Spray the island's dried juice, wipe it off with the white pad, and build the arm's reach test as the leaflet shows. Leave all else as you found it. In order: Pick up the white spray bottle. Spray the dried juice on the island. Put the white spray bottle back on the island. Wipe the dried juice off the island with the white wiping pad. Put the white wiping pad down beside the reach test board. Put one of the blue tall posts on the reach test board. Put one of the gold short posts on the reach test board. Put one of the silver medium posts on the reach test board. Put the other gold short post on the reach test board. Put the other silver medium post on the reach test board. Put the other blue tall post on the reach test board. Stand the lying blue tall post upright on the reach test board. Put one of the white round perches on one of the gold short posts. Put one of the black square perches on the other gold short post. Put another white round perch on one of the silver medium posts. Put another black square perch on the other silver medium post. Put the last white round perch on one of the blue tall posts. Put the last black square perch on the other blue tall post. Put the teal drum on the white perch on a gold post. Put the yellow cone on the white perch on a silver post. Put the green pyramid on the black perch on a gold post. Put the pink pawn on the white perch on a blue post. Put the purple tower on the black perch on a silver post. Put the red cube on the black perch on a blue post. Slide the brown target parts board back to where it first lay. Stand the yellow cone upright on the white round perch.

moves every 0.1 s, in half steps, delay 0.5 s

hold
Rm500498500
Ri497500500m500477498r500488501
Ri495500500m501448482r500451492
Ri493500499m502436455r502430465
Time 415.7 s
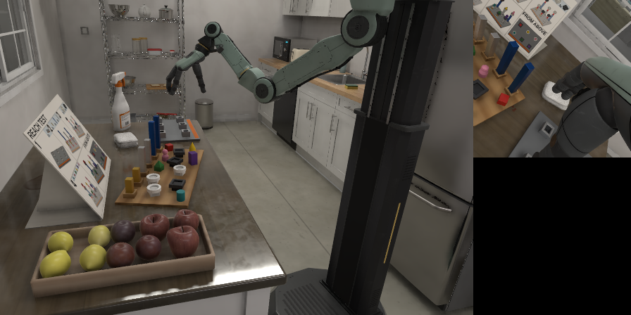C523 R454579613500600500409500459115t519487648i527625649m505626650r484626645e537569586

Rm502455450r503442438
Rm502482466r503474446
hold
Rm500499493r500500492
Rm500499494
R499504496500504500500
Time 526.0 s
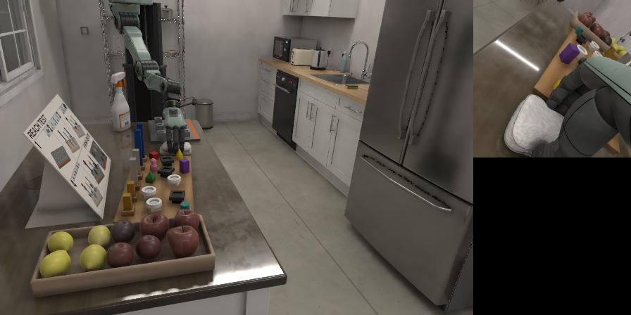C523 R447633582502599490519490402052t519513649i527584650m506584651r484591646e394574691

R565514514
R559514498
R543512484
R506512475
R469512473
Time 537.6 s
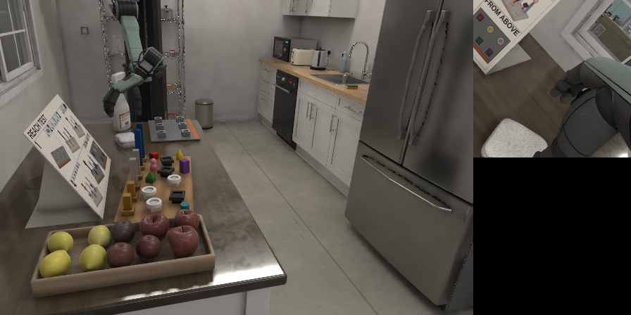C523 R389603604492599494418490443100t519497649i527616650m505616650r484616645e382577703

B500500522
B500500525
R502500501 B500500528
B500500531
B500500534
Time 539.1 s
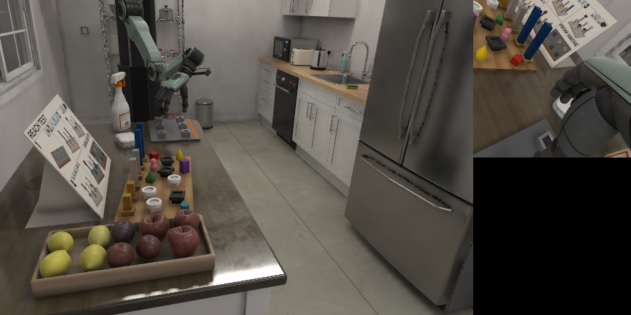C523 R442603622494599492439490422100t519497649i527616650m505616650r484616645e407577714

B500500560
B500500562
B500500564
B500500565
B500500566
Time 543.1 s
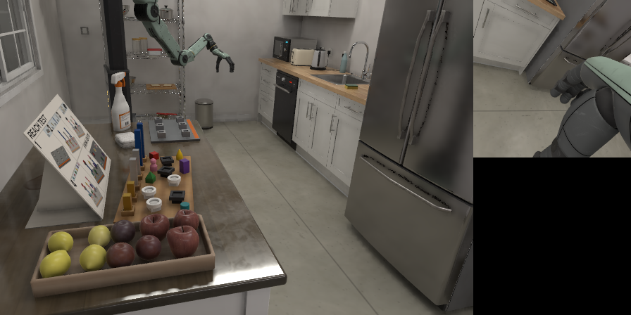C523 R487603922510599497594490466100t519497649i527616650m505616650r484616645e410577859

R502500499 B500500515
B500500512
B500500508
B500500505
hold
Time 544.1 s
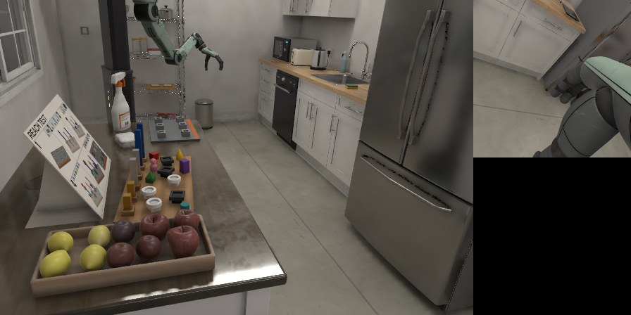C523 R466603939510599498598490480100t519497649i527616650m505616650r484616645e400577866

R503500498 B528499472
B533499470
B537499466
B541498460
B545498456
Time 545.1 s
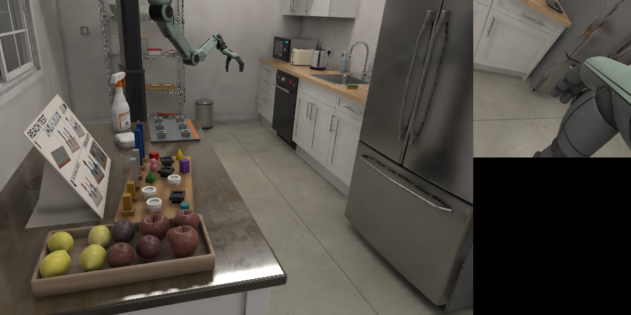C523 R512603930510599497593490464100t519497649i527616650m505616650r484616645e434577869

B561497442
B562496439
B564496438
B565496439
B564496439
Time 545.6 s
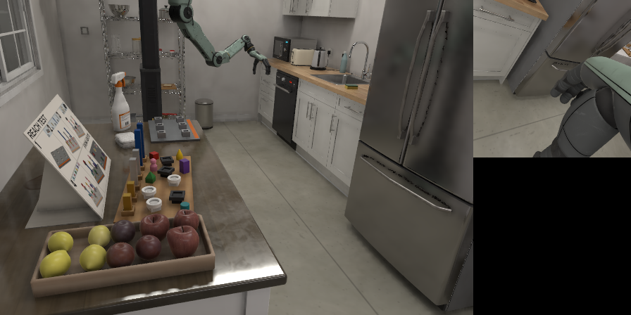C523 R563603909509599495584490447100t519497649i527616650m505616650r484616645e475577866

B564496439
B564496440
B562496441
B560496443
B559496445
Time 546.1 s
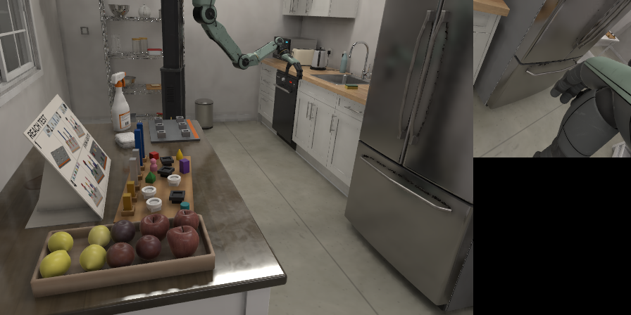C523 R618603873507599493569490428100t519497649i527616650m505616650r484616645e522577851

B557497447
B554497450
B551497451
R498498500 B548497455
B544498459
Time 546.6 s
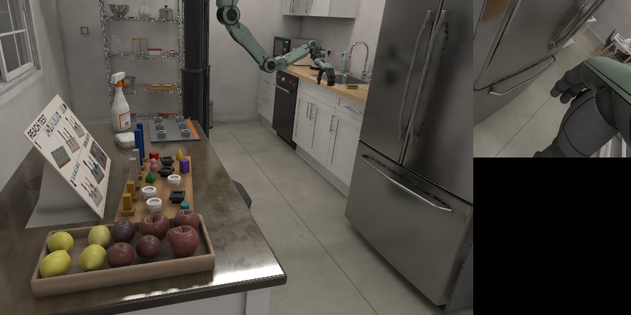C523 R663603824505599491550490414100t519497649i527616650m505616650r484616645e564577825

B540498463
R498498502 B535498467
B531498472
B526499478
R498498502 B521499483
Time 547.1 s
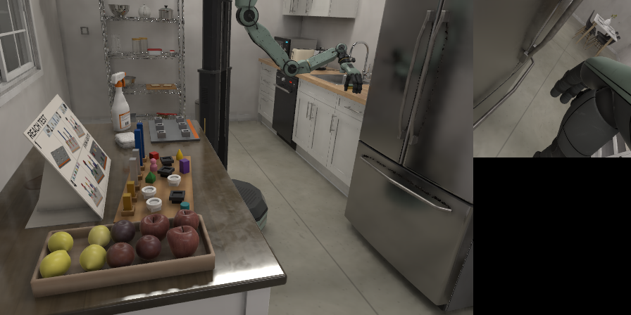C523 R690603775503600491532490406100t519497649i527616650m505616650r484616645e593577797

R499498506 B517499486
R498498504 B512499490
B506499495
hold
B501499497
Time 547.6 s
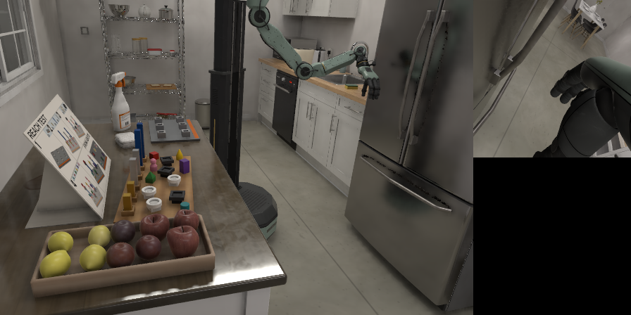C523 R702603741502600490519490402100t519497649i527616650m505616650r484616645e609577775

B502499496
B503499496
B503499495
B504499495
B506499495
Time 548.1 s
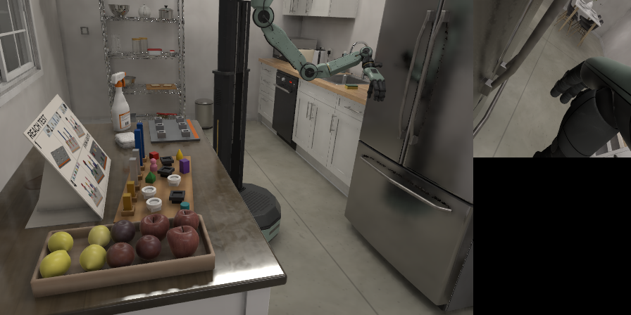C523 R706603733502600490516490402100t519497649i527616650m505616650r484616645e614577770

B507499495
B507499495
B507499494
B508499493
B509499492
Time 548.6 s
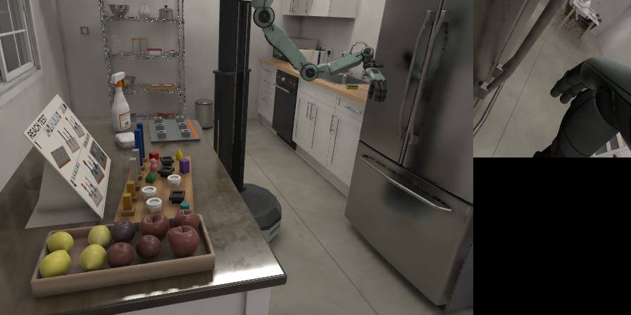C523 R706603729502599490514490402100t519497649i527616650m505616650r484616645e615577767

B510499492
B510499493
B510499493
B510499492
B510499492
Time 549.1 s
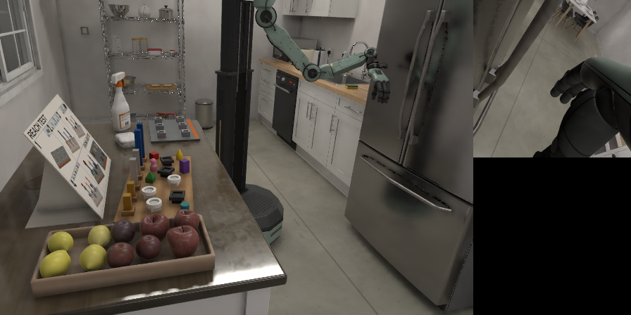C523 R708603721502599490512490401100t519497649i527616650m505616650r484616645e618577762

B510499493
B511499493
B510499493
B509499494
B509499493
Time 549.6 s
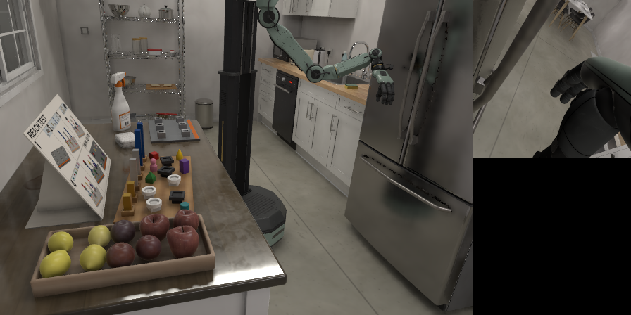C523 R709603711501599490508490401100t519497649i527616650m505616650r484616645e621577755

B509499494
B508500495
B507500495
B507500494
B506500495
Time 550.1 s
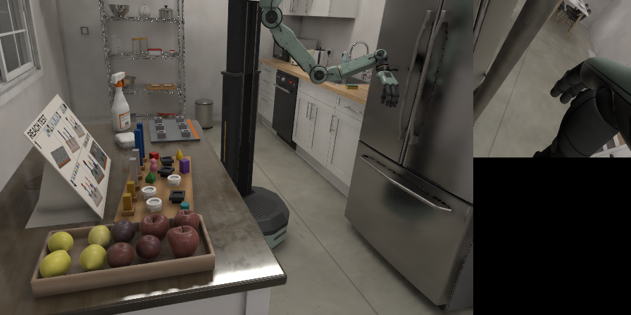C523 R711603700501599490504490401100t519497649i527616650m505616650r484616645e624577748

B504500496
B504500496
B503500495
B502500497
hold
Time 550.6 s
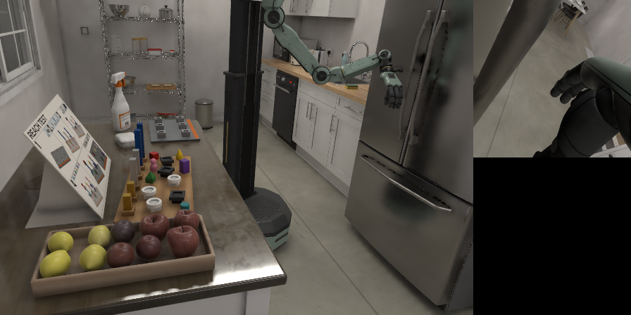C523 R712603693500599490501490401100t519497649i527616650m505616650r484616645e627577742

hold
B501500497
B502500496
B503500497
B503500497
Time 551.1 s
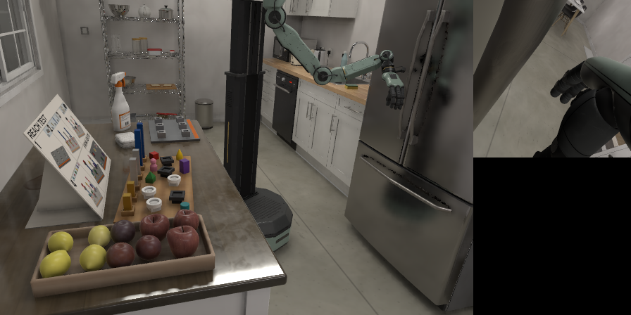C523 R713603689500599490500490401100t519497649i527616650m505616650r484616645e628577740

B504500497
B505500496
B505500496
B504500497
B504500496
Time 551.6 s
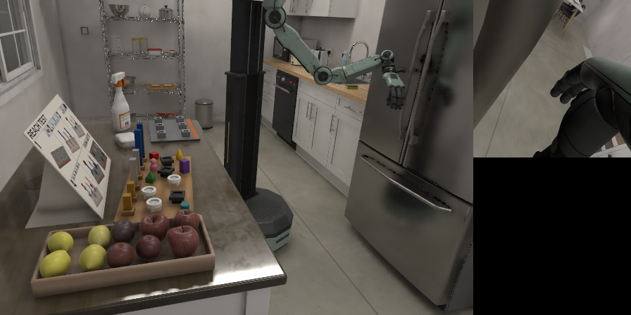C523 R713603687500599490499490401100t519497649i527616650m505616650r484616645e629577739

B504500496
B504500497
B503500498
B502500498
hold
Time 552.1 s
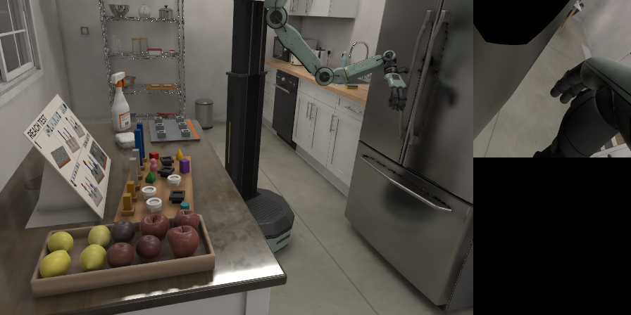C523 R713603683500599490498490401100t519497649i527616650m505616650r484616645e630577736

hold
hold
R500500500500500500500 B500500500
hold
hold
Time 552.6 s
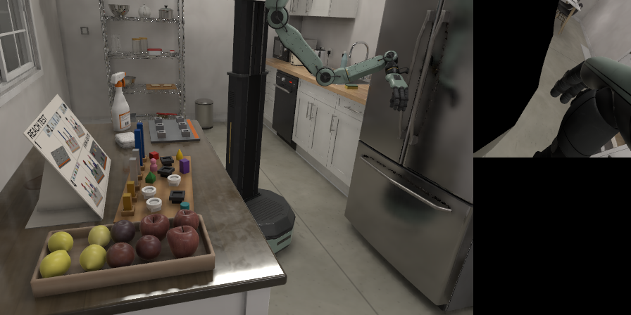C523 R714603680500599489497489401100t519497649i527616650m505616650r484616645e630578734

hold
hold
hold
hold
hold
hold
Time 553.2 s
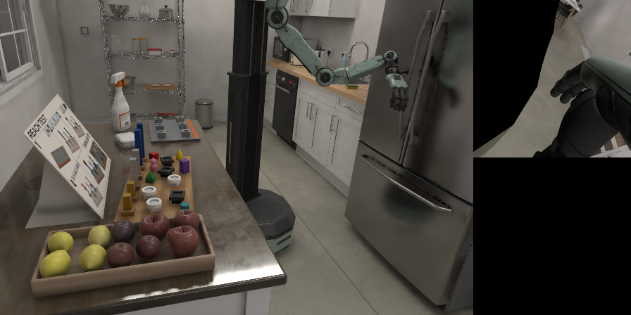C523 R714603680500599489497489401100t519497649i527616650m505616650r484616645e630578734

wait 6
E499500
E489500
E469499
E443497
E415496
E389495
E366494
E349493
E338492
E334492
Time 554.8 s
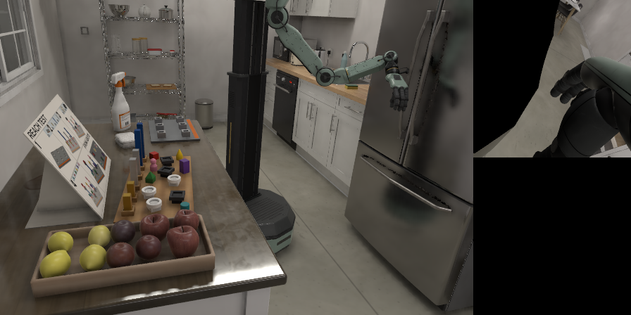C523 R714603680500599489497489401100t519497649i527616650m505616650r484616645e630578734

E335492
E343493
E358494
E377495
E402496
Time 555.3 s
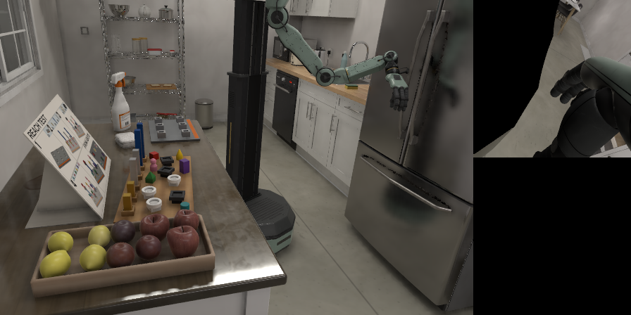C523 R714603680500599489497489401100t519497649i527616650m505616650r484616645e630578734

E430497
E459498
hold
hold
hold
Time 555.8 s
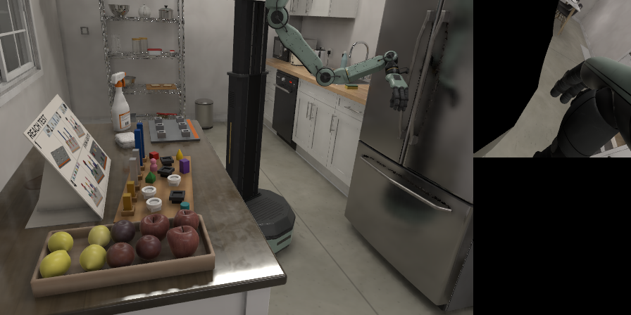C523 R714603680500599489497489401100t519497649i527616650m505616650r484616645e630578734

hold
hold
hold
B501500499
B506500491
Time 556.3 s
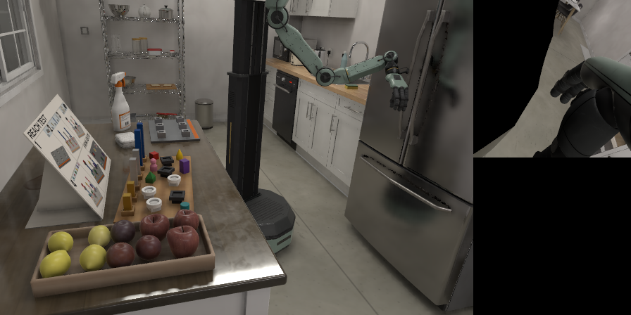C523 R714603680500599489497489401100t519497649i527616650m505616650r484616645e630578734

B516500477
R497504484 B526499464
R500510479506502500500 B495500507
B478499529
R486512464523518504500 B477499530
hold
R506494510
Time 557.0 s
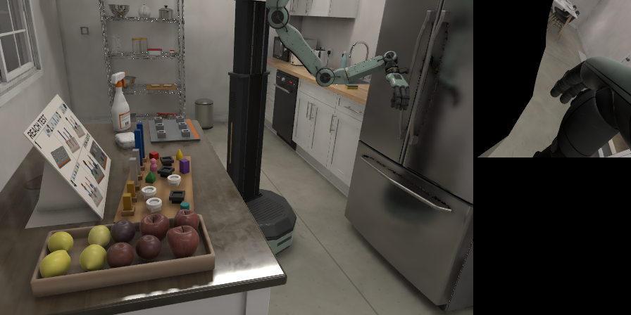C523 R714601677501598482499482402100t519497649i527616650m505616650r484616645e631579731

hold
hold
hold
hold
R494494505
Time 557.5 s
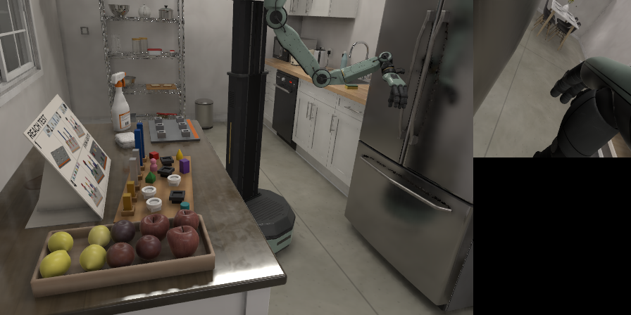C523 R712601682503598481503481402100t519497649i527616650m505616650r484617645e628580737

hold
hold
hold
hold
hold
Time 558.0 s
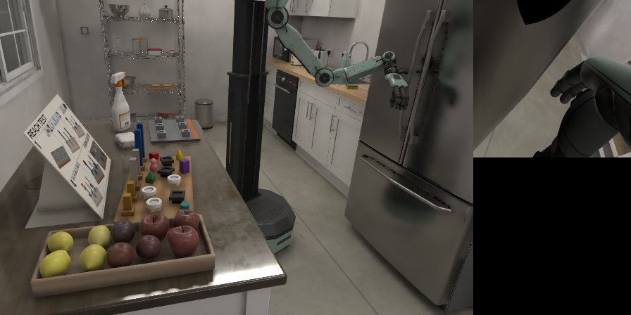C523 R714602682501599484501484401100t519497649i527616650m505616650r484617645e630579736

hold
hold
hold
R498508501e500510500
R498522501e500526500
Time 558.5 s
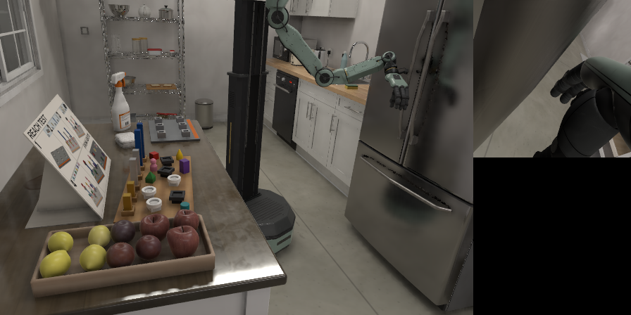C523 R715602682501599485501485401100t519497649i527616650m505616650r484617645e630579736

R500538500e500538500
R502544499e500542500
R502540499e500542500
R500526500e500530500
R498508501
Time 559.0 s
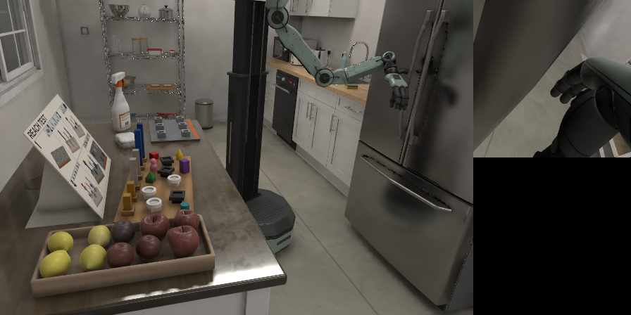C523 R715603682501599485501485401100t519497649i527616650m505616650r484617645e630580736

hold
hold
hold
hold
R499502498
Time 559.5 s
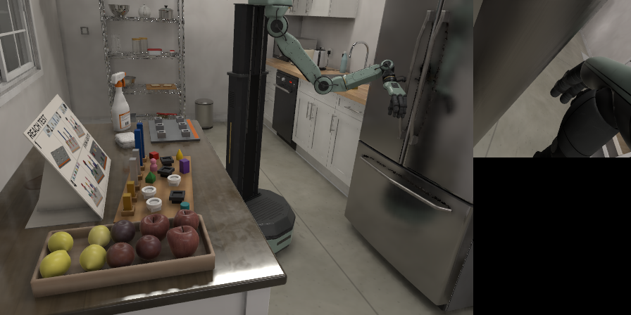C523 R715614682501599485501484401100t519497649i527616650m505616650r484617645e630590736

R499510498e500512500
R500526500e500526500
R500540500e500538500
R500550500e497544500
R500550500e497544500
R500544500e498542501
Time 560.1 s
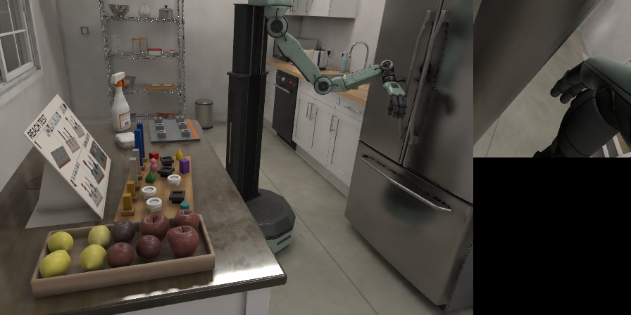C523 R715614682501599484501484401100t519497649i527616650m505616650r484617645e630590736

R500540500e500540500
R500538500e500540500
R500538500e500540500
R500532500e502538499
R500518500e503528500
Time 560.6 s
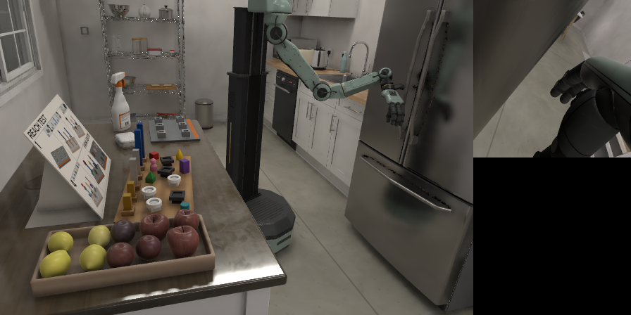C523 R715625682501599485501485401100t519497649i527616650m505616650r484617645e629600736

hold
hold
hold
hold
hold
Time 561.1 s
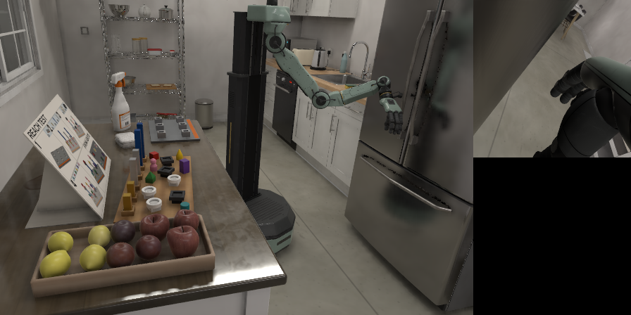C523 R715636682501599485501484401100t519497649i527616650m505616650r484617645e629611736

Rt500499500i499501500m500498500
Rt500497500i497503500m500480496r500489500
Rt500494499i495506499m500456480r500463491
Rt500492499i494507498m502445454r502436459
Ri495506498m502461451r503448440
Rr502477452
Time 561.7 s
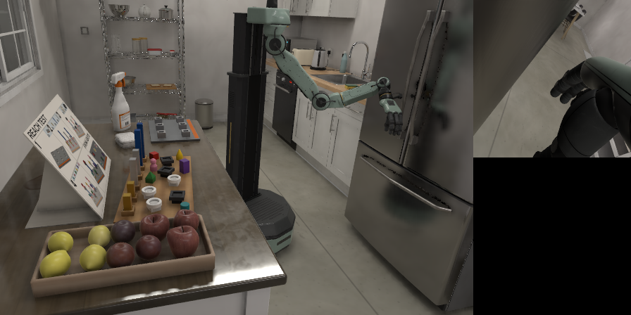C523 R715636682501599484501484401100t519497649i527616650m505616650r484617645e630613736

Ri499501500r501496476
Rm501499493r500500492
hold
Ri500495502r500500498
R493482495t500503501i500491502m500500499
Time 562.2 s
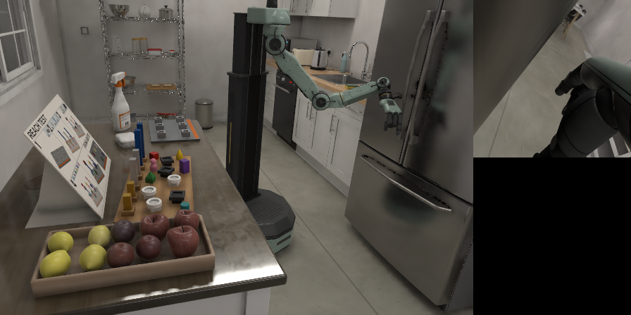C523 R715636682501599484501484401083t519488648i520625648m507554600r486549594e630613736

R484456490499502498500t500507501i500489501
R460432474497508497500t500509501i500491500
R427420454495512494500t500510500
R403422441494514492500t500510500i500494499
R386432434492518494500t500510500i500492500
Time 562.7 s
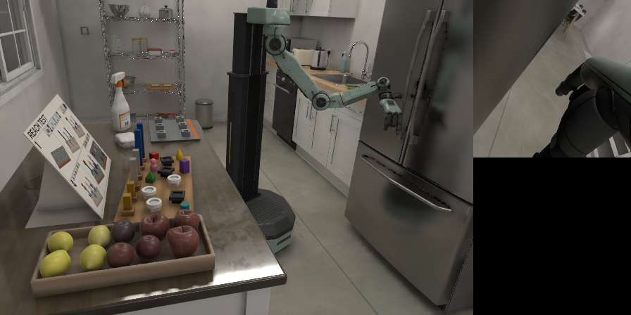C523 R715636682501599484501484401081t519487648i520622649m508552590r486549580e630613736

R382442432492520494500t500511500i500490500
R379448432491520492500t500511500i500490500
R377452432491520492500t500510500i500490500
R374456431490520495500t500510500i500495500
R371460431490520495500t500509500i500495500
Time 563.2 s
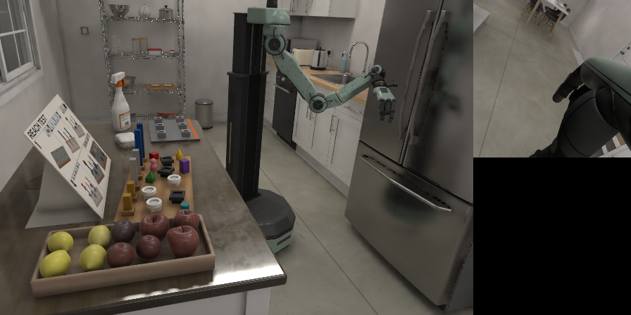C523 R697616671505598480491480402058t519502649i520607650m508553590r486548580e626615732

R369464432492520494500t500501500i500496500
R371466434492520494500t501509499i501485498m500500497r500500498
R369468435491520492500t500501500i500498500m499500500r501500500
R369468435489520493500t500505499i500496499m499500500r501500500
R366470435490520495500t500498500i499506500m500500502r500500501
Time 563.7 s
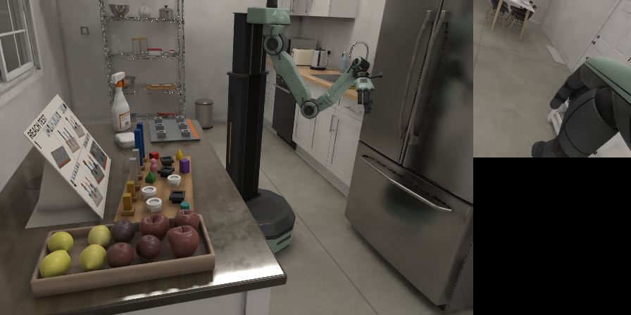C523 R662602652509595470472474408035t519518649i520594650m508553590r486548580e614622723

R366474435492518494500i499504500
R366474438491518492500
R365474439491520492500
R366476441492518494500
R366478441492518494500
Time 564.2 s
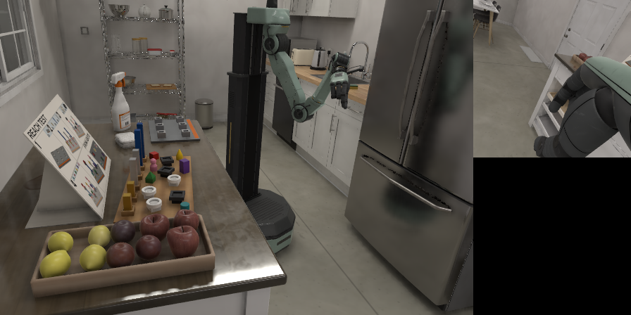C523 R626592634511592461454470417025t520525648i520585649m507552589r487548579e601625713

R366480441489518493500
R364480442489518493500
R363480443491518492500
R363482443491518492500
R363484443492518494500
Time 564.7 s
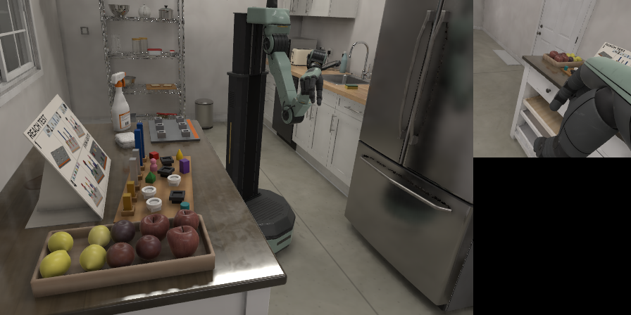C523 R589585616511588453438469428029t520523648i519590650m508552590r487548579e585625700

R363486446492516494500
R363488446492516494500
R361488447489516493500
R361488447489516493500
R360492449492516494500
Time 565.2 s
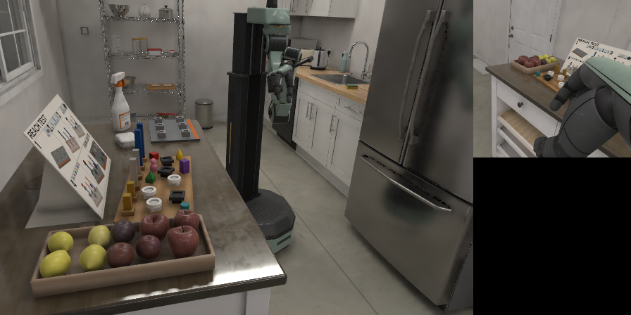C523 R551580600509583445425469441029t520523648i519590650m508552590r487548579e565622690

R361492450492516494500
R361494450492516494500
R359496451490516495500
R358500453490516495500
R359502454492516494500
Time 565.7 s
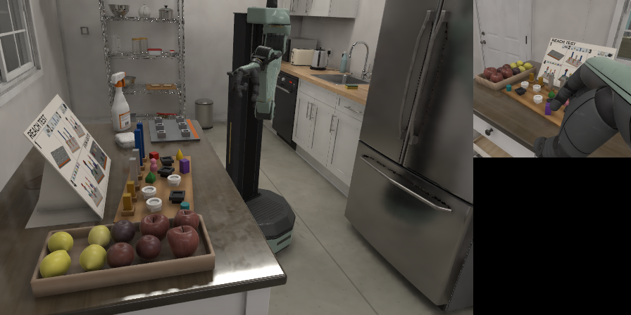C523 R512576586506579438416471455029t520523648i519590650m508552590r487548579e545616683

R364504458492514494500
R373508461492514496500
R381512465492514496500
R396514470493512498500
R407516474495510497500
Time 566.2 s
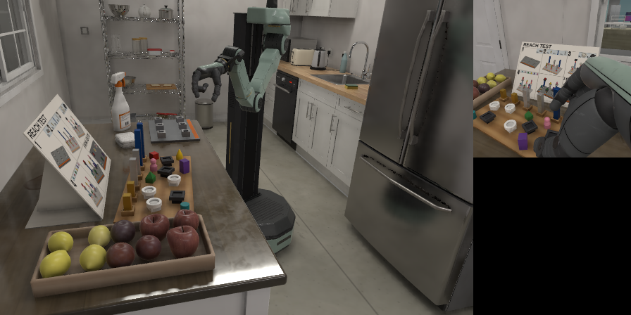C523 R472575572502575433408475469029t520523648i519590650m508552590r487548579e526605678

R417520476495508497500
R429524481496508498500
R442530484497508500500
R446532486497506500500
R454536486496506498500
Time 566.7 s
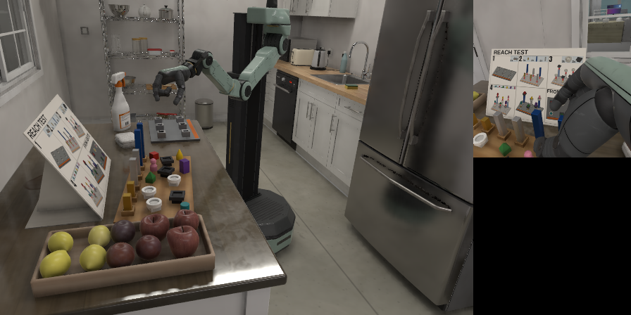C523 R439578563499571430404478480029t520523648i519590650m508552590r487548579e511589675

R468546490
R485548494
R497530497
hold
R503500500
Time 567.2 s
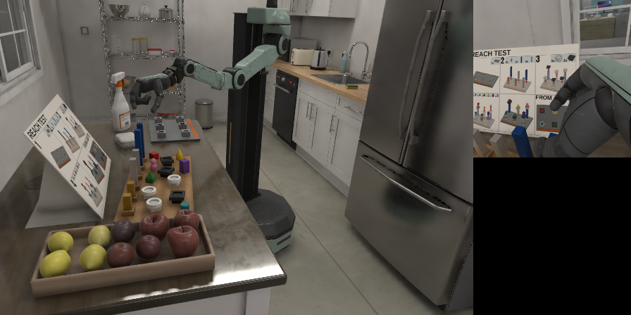C523 R420585558496569428403480486029t520523648i519590650m508552590r487548579e502576673

hold
hold
R500512500t500501500
R502522499500498500500t500504500i500496500
R503528500t500505500
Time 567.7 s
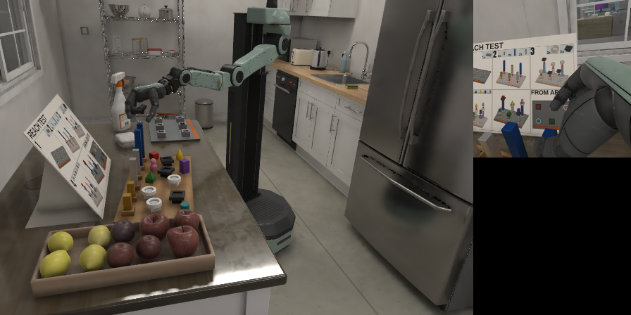C523 R416593557496568427403480487029t520523648i519590650m508552590r487548579e500572673

R501528502500498500500i500496500
R500528500t500504500i500496500
R500522500i500496500
R501512502t500503500i501496500
R500504500t500503500i501496500
R500500500t499503500i500496500
